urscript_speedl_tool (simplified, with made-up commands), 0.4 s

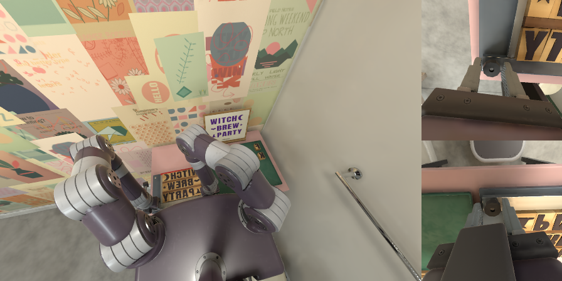R -4 857 219, 0 100 0, -94 0 -35, 38. L -312 856 153, 0 100 -1, 100 0 9, 38. Base. Head -12 54. Camera 899, 0 81 58, 100 0 0

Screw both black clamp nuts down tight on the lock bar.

right: speedl(in_tool([0.001, 0.000, 0.000, -0.01, 0.00, -0.42]), a=5)
right: rq_move(196)
left: speedl(in_tool([0.000, -0.001, 0.000, -0.01, 0.01, -0.42]), a=5)
left: rq_move(187)
set_base([0.000, 0.000, 0.000])
set_head([0.00, 0.00])
